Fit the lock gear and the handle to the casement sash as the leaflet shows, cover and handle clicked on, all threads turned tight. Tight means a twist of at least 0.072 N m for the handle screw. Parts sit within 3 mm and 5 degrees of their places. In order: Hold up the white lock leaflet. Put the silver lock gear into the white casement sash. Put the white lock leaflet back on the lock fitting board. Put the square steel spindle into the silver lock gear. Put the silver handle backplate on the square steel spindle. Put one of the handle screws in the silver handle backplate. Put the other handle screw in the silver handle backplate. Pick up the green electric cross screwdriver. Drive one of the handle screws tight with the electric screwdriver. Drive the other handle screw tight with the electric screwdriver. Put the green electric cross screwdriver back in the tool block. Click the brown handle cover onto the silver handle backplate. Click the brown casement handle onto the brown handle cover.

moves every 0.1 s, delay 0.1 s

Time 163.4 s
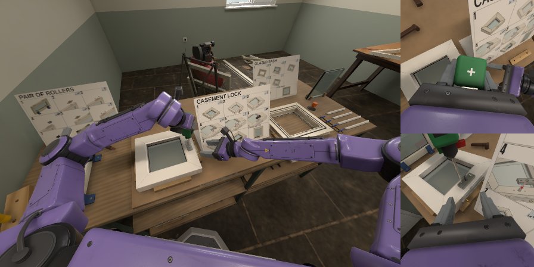C550 R506635340424553538544500590059e608562282 L489604348519582555594500466046e401590303 E508549

hold
L501505500
L501503500
L501501500498501501500
L501499500499499501500
L500499500499496500500
L499498500499494500500
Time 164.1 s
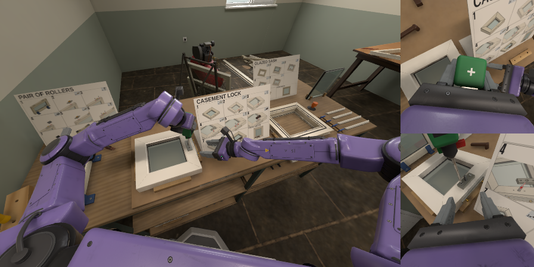C550 R506635340424553538544500590059e608562281 L489603348519582554594501467046e402589304 E508549

L499496499499494500500
L500494499500496500500
L500490499
L499487499
L499487499
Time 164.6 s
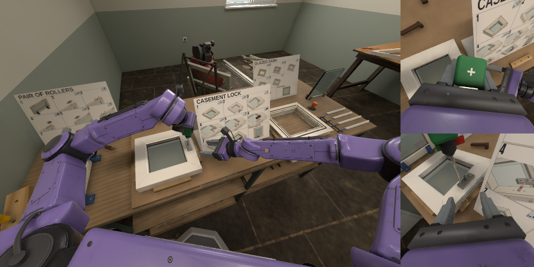C550 R506635340424553538544500590059e608562281 L489601348515582555596501473046e403586305 E508549

L499488500
L498489500
L495487500
L485483503
L474479506
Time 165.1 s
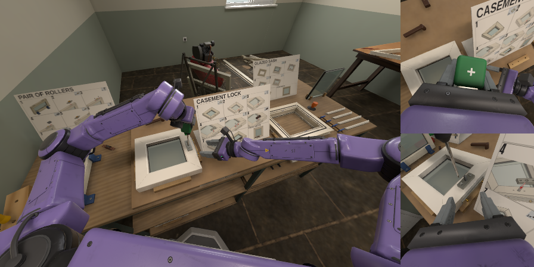C550 R506635340424553538544500590059e608562281 L488596348515582555596501473046e403584305 E508549

L460478511
L450479515e471498478
L445480519e469495474
L444482520e470489472
L445482521e471483471
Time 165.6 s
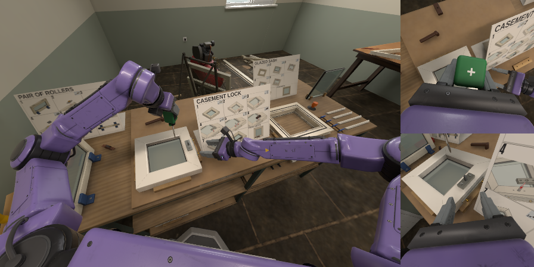C550 R506635340424553537544500590059e608562281 L467586354515582555596500473046e389580294 E508549

L445482521e475487473
Re500499500 L444482520e480488474
L443483520e483490476
L442483519500499500500
L442483518500498500500
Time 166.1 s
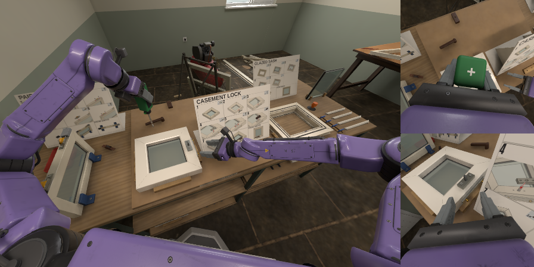C550 R506635340424553538544500590059e608562281 L441579364515582555596500473046e380575283 E508549

L442483516500495500500
L443484515500491501500
L444484513501487501500
L445486511501483501500
L447487509500480500500
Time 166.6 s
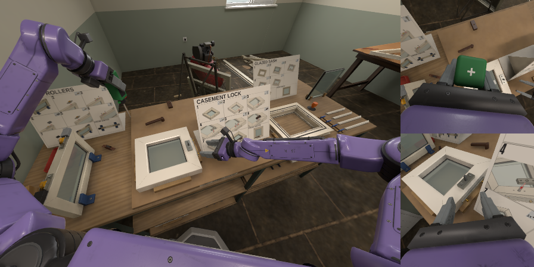C550 R506635340424553538544500590059e608562281 L414572372508582556599500485046e377572278 E508549

L448487507500479500500
L448487505500479500500
L448487503500478501500
L448488500500478500500
L448488498501478501500e502496504
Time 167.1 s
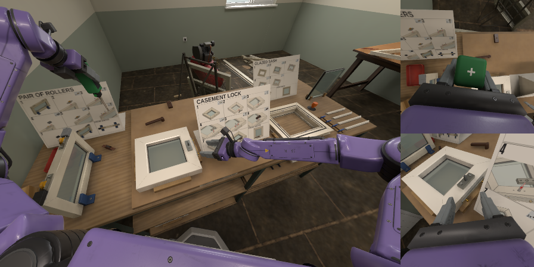C550 R506635340424553538544500590059e609562281 L389567375489583555598500518046e377569278 E508549

L448489495501478501500
L449490491500478501500
L450491487500478500500
L450491483500478500500
L451493479500478500500
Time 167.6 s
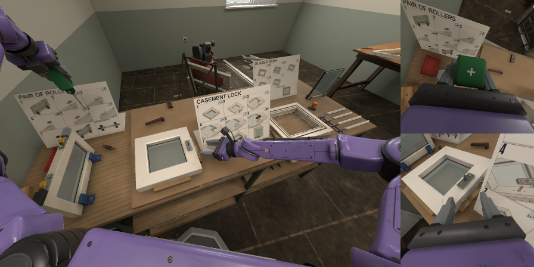C550 R506635340424553538544500590059e609562281 L364563371472583548586500551046e377568277 E508549

L454494475500478500500
L457496471500478501500
L459498467500478501500
L462500462500478501500
L465502459500478500500
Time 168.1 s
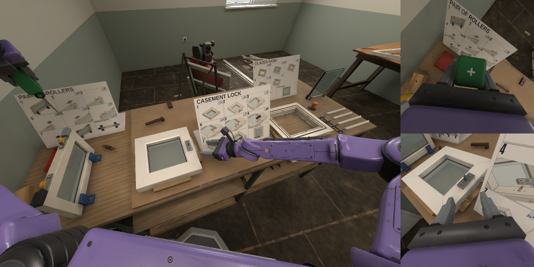C550 R506635340424553537544500590059e609562281 L343561359457583536564500577046e375567272 E508549

L470504456500478500500
L474506455500478500500
L478509453500478500500
L481510452500478500500
L483512452500478500500
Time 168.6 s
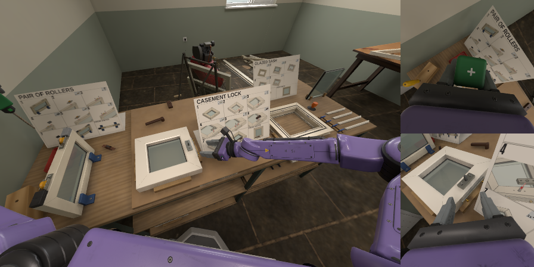C550 R506635340424553537544500590059e609562281 L330564340448583521537500593046e371570263 E508549

L485514451500478500500
L488517451500478500500
Re500499500 L490518451499478500500e496509468
L492521452499478500500e498507466
Re500499500 L493522453500478501500e499502463
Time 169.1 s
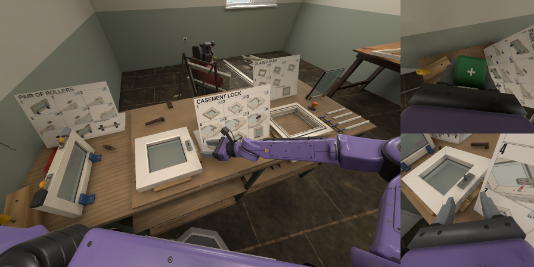C550 R506635340424553537544500590059e609562281 L323572317444583502504500600046e369576250 E508549

L495525454500478501500e502499463
L496527455500478500500e503496463
L496530458500478500500e505495464
L496531463500480500500e505495469
L497522476499486500500
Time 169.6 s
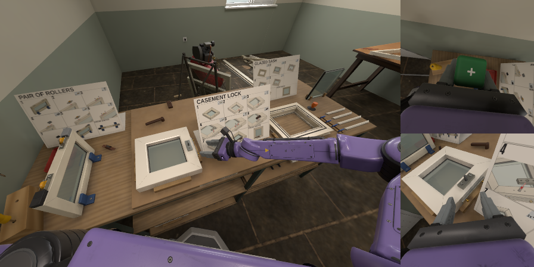C550 R506635340424553537544500590059e609562281 L320584296446583483469499595046e369576233 E508549

L499509489
hold
hold
hold
hold
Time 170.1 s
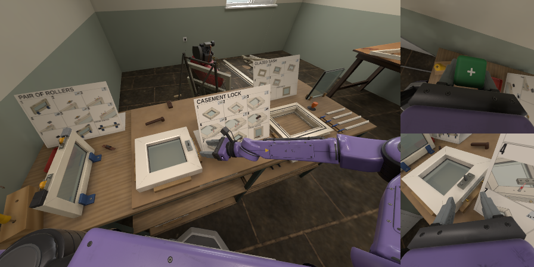C550 R506635340424553538544500590059e609562281 L319590290449583476458500591046e370575228 E508549

hold
hold
L501498499
hold
hold
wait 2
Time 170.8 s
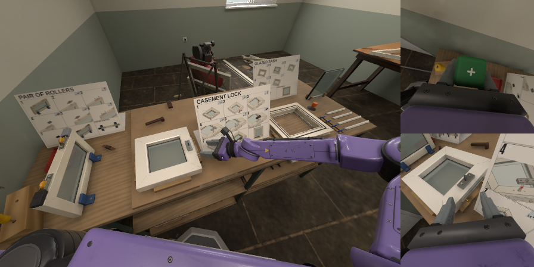C550 R506635340424553538544500590059e609562281 L319590290449583476458500591046e370575228 E508549

L498515491500493500500e501501495
L496530482500486500500e502505490
L494538480500484500500e501508491
L494534485500487500500
L497525493500492500500
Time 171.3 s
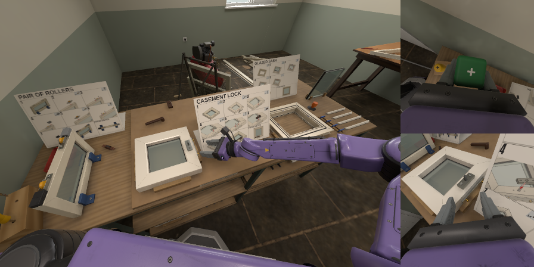C550 R506635340424553538544500590059e609562281 L317602284454583467443500582046e371577226 E508549

L500515497
L502506500
hold
hold
hold
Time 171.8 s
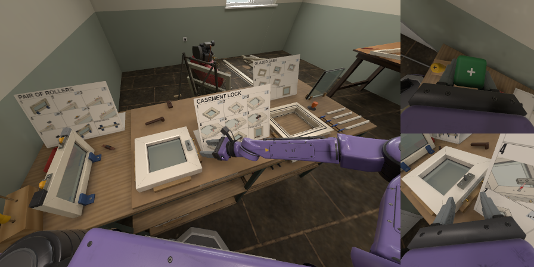C550 R506635340424553538544500590059e608562281 L316606283455582466440500580046e371579225 E508549

hold
L501500499
L501502498501499500500
L501506498
L501508498
L501507499
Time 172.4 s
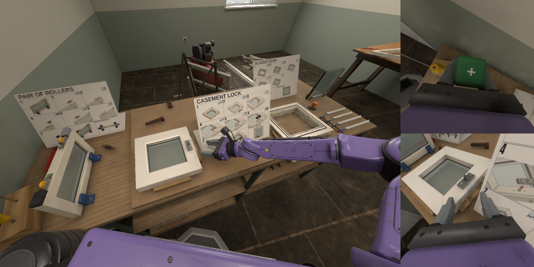C550 R506635340424553538544500590059e608562281 L316608283455583466440500580046e371581225 E508549

L501505500
hold
hold
hold
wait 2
L501503500
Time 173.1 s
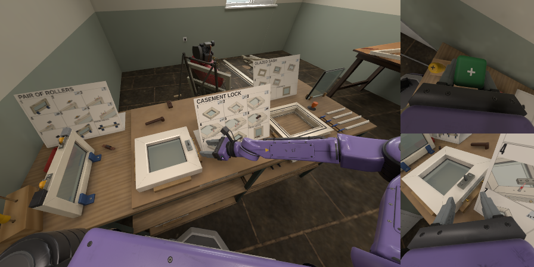C550 R506635340424553538544500590059e609562281 L317610283455583466440500580046e371582224 E508549

L501509500
L501519500
L501525500
L501527500
L501525500
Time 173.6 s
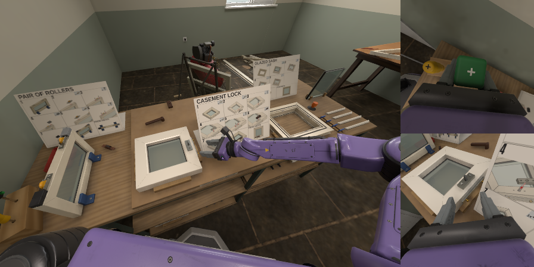C550 R506635340424553538544500590059e608562281 L317618283455583466440500580046e371585224 E508549

L501517500
L501509500
L501503500
L501501499500500500526
hold
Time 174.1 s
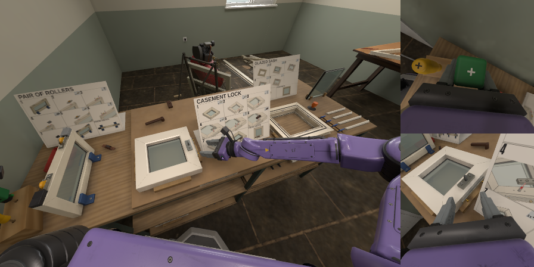C550 R506635340424553538544500590059e608562281 L317624283455583466440500580063e372588224 E508549

hold
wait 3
R500499500 L503498502
R500498500 L506496505
R500496500 L512492509
R500495500 L517489513
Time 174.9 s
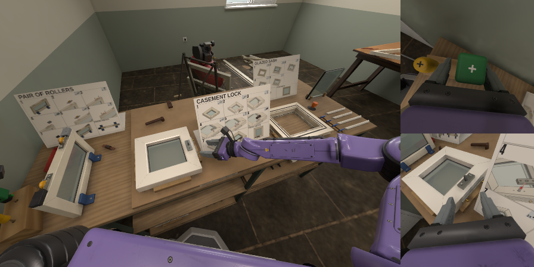C550 R506634340424553538544500590059e608561281 L318623284455583466440500580072e371587224 E508549

R500494500 L520484515
R501493500 L520478515
R501487500 L516468512
R500482499 L511460508
R500480499e496486497 L505455503e498469505
